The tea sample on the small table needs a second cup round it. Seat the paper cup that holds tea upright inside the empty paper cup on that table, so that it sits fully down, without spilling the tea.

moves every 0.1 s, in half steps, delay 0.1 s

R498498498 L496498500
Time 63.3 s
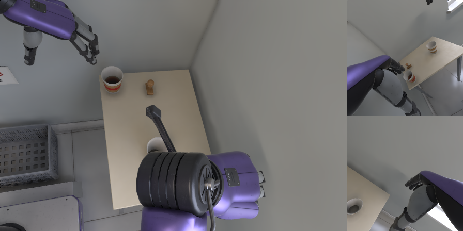C562 R553661280500600500598500520168t526482716i537682718m507683719r478684713l451681680e505610153 L440689385500600500402500479168t526519716i537318718m507317719r478316713l451319680e292659370

hold
Li501500500m501500500r500518502l500504502
Li503500500m502500500r501572489l503539511
Li504500500m503500500r503602448l510593492
Lm503500500r504585407l513604443
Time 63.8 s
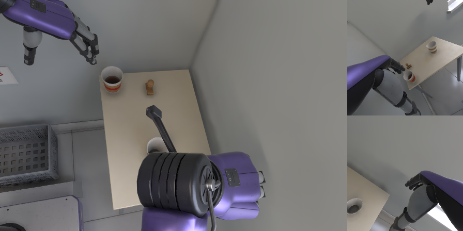C562 R553661280500600500598500520168t526482716i537682718m507683719r478684713l451681680e505610153 L440689385499600500402500479168t526518716i539318718m509317719r478370709l453347690e293659370

Lr503537421l509564421
Lr501506460l502516440
Ll500499478
R496498500 Lt500499500i501502501m500501500r501500497l501498491
L502504500502500490500t500491502i501512501m500509500
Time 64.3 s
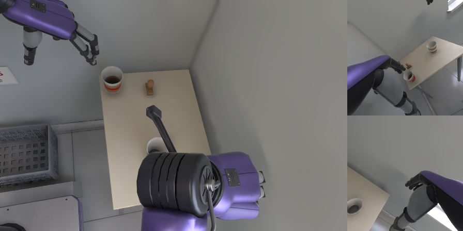C562 R553661280500600500598500520168t526482716i537682718m507683719r478684713l451681680e505610153 L440689385500600500402500479168t526519716i541318718m511317719r482430617l462433609e293659370

L506510504505500478500t500486502i500515501m500512500
L516520509505500478500t500486501i500511500m500512500
L537532516t500492500i500510499m500512500l500500499
L561546523500498496500i500511500m500512500
L575554531i500511500m500512500
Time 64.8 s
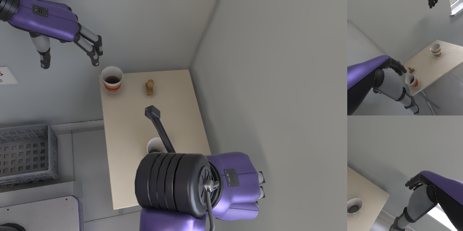C562 R553661280500600500598500520168t526481716i537682718m507683719r478684713l451681680e505610153 L448695388511599503403511480139t526501721i541338719m511335719r483430616l463432605e289660362

L577554531500498502500t500497498i500505500m500505500
R496496498 L577552531500496502500t500490500i500503500m500505500e617544527
L577552531500496500500t500488500m500504500e613540517
L573554529500498502500t500497500i500503500r500499499e605530517
L563544523500498502500t500488500i500508500m500509499r500499496l501499496
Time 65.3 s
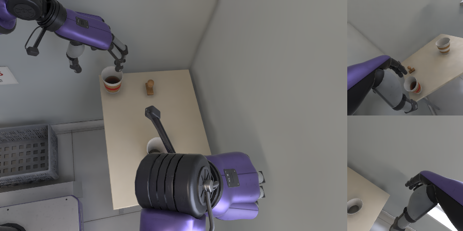C562 R553661280500600500598500520168t526481716i537682718m507683719r478684713l451681680e505611153 L470711397504600501403504478120t526492718i541346720m511346719r483430616l463432604e313670370

L547532518500498500500t500498500i500501500m500502500r499500500l501500500
L529520513502498500500t500487500i500504500m500504500r500500498l500500498
L514510507502498500500t500503500i500495500m500495501r500500502l500501502
L506502502502498498500
L500500500
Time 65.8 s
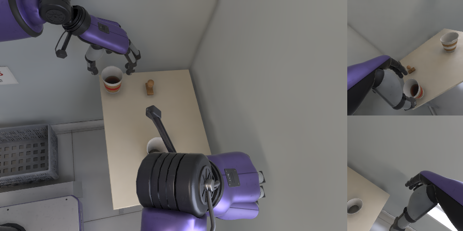C562 R553661280500600500598500520168t526481716i537682718m507683719r478684713l451681680e505610153 L480719401499600499403499477110t526485718i541349720m511349719r483430614l463432603e329672374

hold
hold
hold
hold
hold
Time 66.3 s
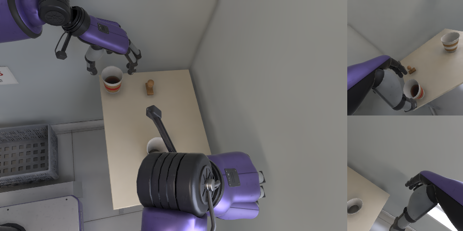C562 R553661280500600500598500520168t526481716i537682718m507683719r478684713l451681680e505610153 L480719401500600500403500476116t526489718i541347720m511346720r483430615l463432604e328672374

hold
L496498498
hold
L496498498
hold
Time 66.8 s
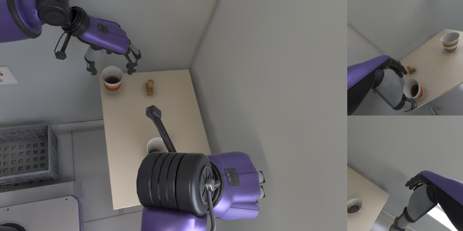C562 R553661280500600500598500520168t526481716i537682718m507683719r478684713l451681680e505610153 L480719401500600500403500476116t526489718i541347720m511346720r483430615l463432604e328672373

hold
L498504500t500496500i500505500m500505500
L500512500
L500522500i500505500m500505500
L498528500t500497500i500505500m500505500
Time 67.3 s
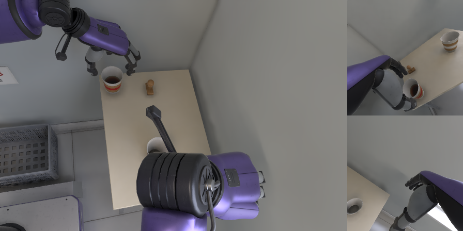C562 R553661280500600500598500520168t526481716i537682718m507683719r478684713l451681680e505610153 L480721401500600500403500476109t526486718i541351720m511351720r483430615l463432604e328672373

L498532500t500497500i500505500m500505500
L498530500t500497500i500505500m500505500
L496524500t500497500i500505500m500505500
L496514500t500496500i500505500m500506500
Li500505500m500506500
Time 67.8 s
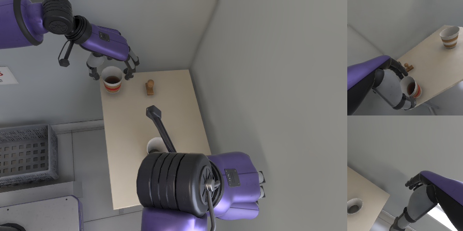C562 R553661280500600500598500520168t526481716i537682718m507683719r478684713l451681680e505610153 L480729401500600500403500476097t527482718i541359720m511358720r483430615l463432604e327673372

Lt500496500i500505500m500506500
Lt500496500i500505500m500506500
L498500500t500496500i500505500m500506500
Lt500496500i500505500m500501500
Lt500495500i500505500
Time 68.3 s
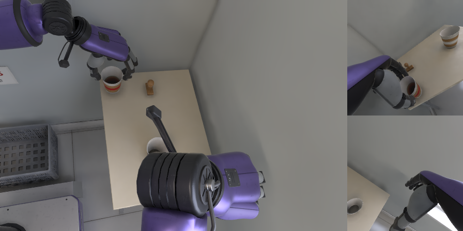C562 R553661280500600500598500520168t526481716i537682718m507683719r478684713l451681680e505610153 L480729401500600500403500476083t527476718i541367720m511367720r483430615l463432604e327673371

Lt499500500i500501500
Lt500497500i500502500m500504499r500500499l501499499
L498496498t500496499r500500495l501499496
L498488498t501495499i500503499m500505499l501499495
L498476500t500494499i500503499r500500495l501499496
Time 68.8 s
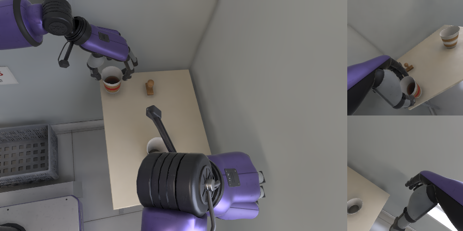C562 R553661280500600500598500520168t526481716i537682718m507683719r478684713l451681680e505610153 L480729401500600500403500476081t526475718i541368720m511368719r483430612l463431601e327673371

L498454500r500500495l501499496
L498434500r500499495l500499496
L498416500l500499496
L502404496498502502500r499498497l500499497e560496537
L511402479
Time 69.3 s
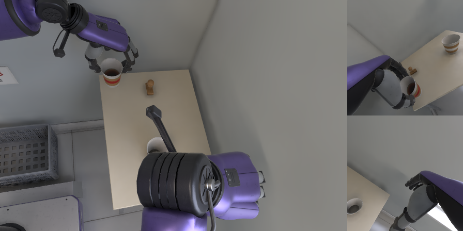C562 R553661280500600500598500520168t526481716i537682718m507683719r478684713l451681680e505610153 L480713401502600501403502476079t526474717i542369719m511369719r483429605l463429595e328672374

L524412459498502504500
L539434438500504504500
L551456422
L556476413498504502500
L558486409498506500500
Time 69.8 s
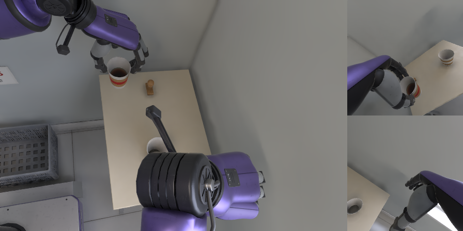C562 R553661280500600500598500520168t526481716i537682718m507683719r478684713l451681680e505610153 L490695386500600501403500478078t526473717i542369719m511369719r483428604l462429594e343673377

L556494411t501495500i499503500m500503499r500499499
L554496410498504498500
L554496410498506498500
L556496409e584510452
L556496411498504496500e582508448
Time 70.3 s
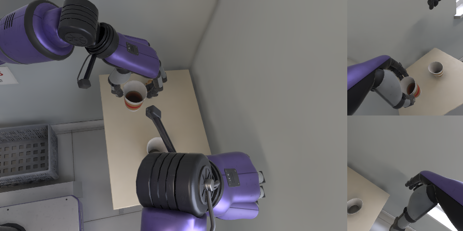C562 R553661280500600500598500520168t526481716i537682718m507683719r478684713l451681680e505610153 L506694361499600501402499481077t527473718i541370719m511370719r483427603l462429594e364677369

L556498409498504496500
L554498412498504496500
L554496412498504496500e575490477
L550498416498504496500e570482499
L545502426e562486493
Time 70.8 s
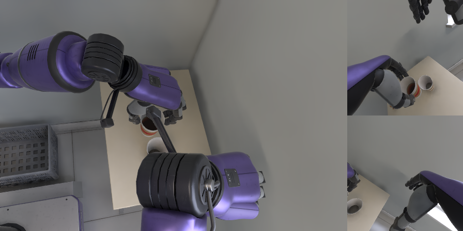C562 R553661280500600500598500520168t526481716i537682718m507683719r478684713l451681680e505610153 L522694337498600501401499483076t527472718i541370719m511370719r483427603l462429594e382678357

L534504442e548486498
L524504457496504496500e537484514
L515502475e525488515
L505504488e514494503
L500502494
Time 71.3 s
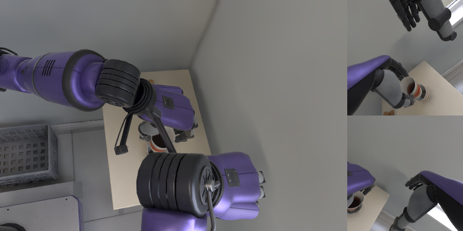C562 R553661280500600500598500520168t526481716i537682718m507683719r478684713l451681680e505611153 L530696324499600502401499485076t527472718i541370719m511370719r483427603l462429594e393674358

hold
hold
hold
hold
hold
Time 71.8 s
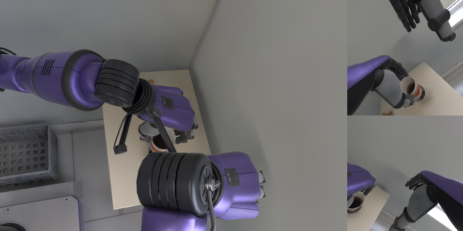C562 R553661280500600500598500520168t526481716i537682718m507683719r478684713l451681680e505610153 L530696324500600500401500485076t527472718i541370719m511370719r483427603l462429594e392674359

L498506500t499495500i500503500m500503500
L498516500t499493500i500504500r499498497l500499498
L498534500l500499497
L498550500t500491499i500505499m500505499r499499496l500499497
L496564500t501491499i500506499m500506499r500499497
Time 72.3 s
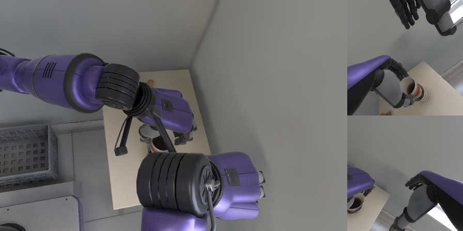C562 R553661280500600500598500520168t526481716i537682718m507683719r478684713l451681680e505610153 L531702324499600500401499485074t526471718i541371720m511370719r482426601l462428591e391675358

L496566500l501499498
L496564500
L496558498
L498542498
L498526500
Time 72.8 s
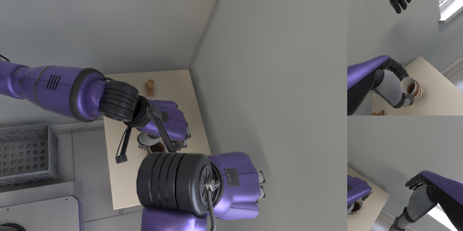C562 R553661280500600500598500520168t526481716i537682718m507683719r478684713l451681680e505610153 L530720324498600500401498485072t526471718i542373719m511372719r483425598l462427589e384677357

L496512500
L496508498
L496506498
L498508500
L498510500
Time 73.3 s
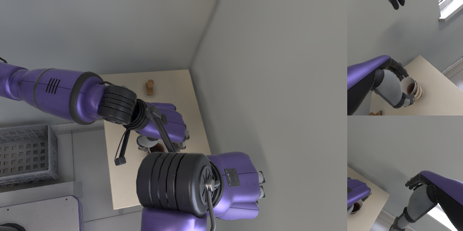C562 R553661280500600500598500520168t526481716i537682718m507683719r478684713l451681680e505610153 L531723324500600500401500485071t526470718i542373719m511373719r483425598l462427589e382678356

L496510500
hold
hold
hold
hold
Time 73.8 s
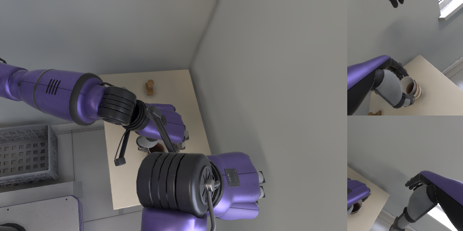C562 R553661280500600500598500520168t526481716i537682718m507683719r478684713l451681680e505610153 L530725324500600500401500485072t527471718i542373719m511372719r483425598l462427589e381678356

L498500498t500496500i500502500m500502500
Lt500499500i500500501m500501500l500500501
L498500500t500501500i500498500m500499500l500500501
Lt500502500i500497500m500497500l501500500
Lt500503500i500496500m500496500l501500500
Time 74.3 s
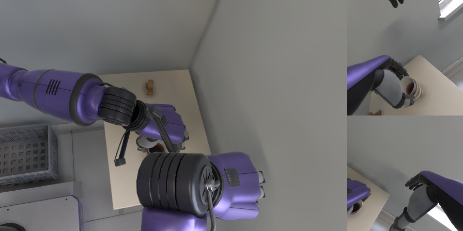C562 R553661280500600500598500520168t526481716i537682718m507683719r478684713l451681680e505610153 L530725324500600500401500485076t527473718i542371720m511370720r482425598l461427590e381678356

Lt500507500i500490500m500490500r500501503l501501502
Lt500514499i500484499m500484499r500503507l502505505
Lt500510500i500487500m500488500r500502506l501502505
Lt500503500m500494500r500502510l501502509
Lt500498500l500501507
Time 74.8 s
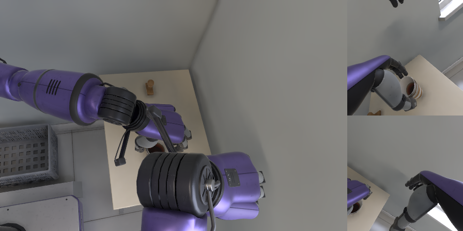C562 R553661280500600500598500520168t526481716i537682718m507683719r478684713l451681680e505610153 L530725324500600500401500485106t527486718i542354719m511354719r483428605l462430595e381678356

L498494498t500497500r500501508l500501507
L498484498l501500503
L498470500r500500503l501500503
L498454500r500500502
L496438498
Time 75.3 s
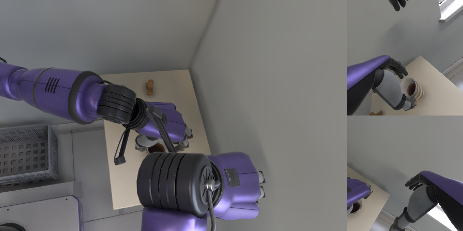C562 R553661280500600500598500520168t526481716i537682718m507683719r478684713l451681680e505610153 L530720324500600500401500485104t527483718i542354720m511353720r483429615l463431604e382678357

L494422498e548486508
L484420497e544486510
L470430495
L464446494
L464466492
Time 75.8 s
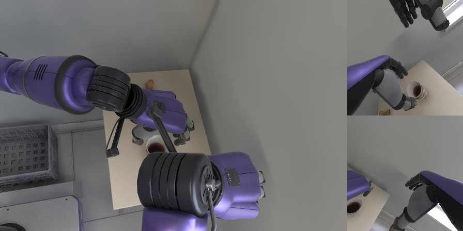C562 R553661280500600500598500520168t526481716i537682718m507683719r478684713l451681680e505610153 L526701324502600500401502485103t527483718i542354720m511353720r483429616l463431604e385677359

L472482493
L482492497
L490498498
L494500498
hold
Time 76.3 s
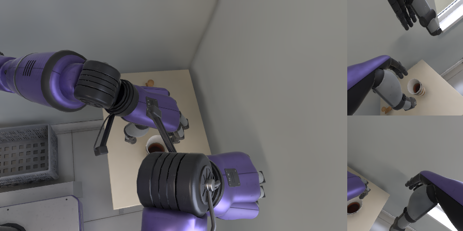C562 R553661280500600500598500520168t526481716i537682718m507683719r478684713l451681680e505610153 L521697323501600500401501485103t527483718i542354720m511353720r483429616l463431604e383677359

hold
hold
hold
hold
hold
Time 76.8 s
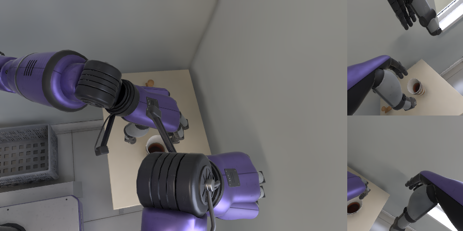C562 R553661280500600500598500520168t526481716i537682718m507683719r478684713l451681680e505610153 L521697323500600500401500485103t527483718i542354720m511353720r483429616l463431604e384677359

hold
hold
hold
hold
hold
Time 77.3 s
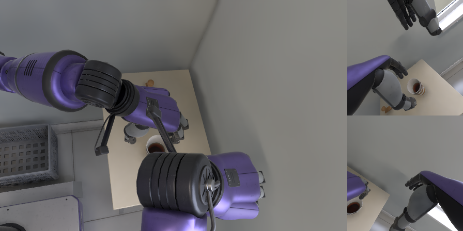C562 R553661280500600500598500520168t526481716i537682718m507683719r478684713l451681680e505610153 L521697323500600500401500485103t527483718i542354720m511353720r483429616l463431604e384677359

done
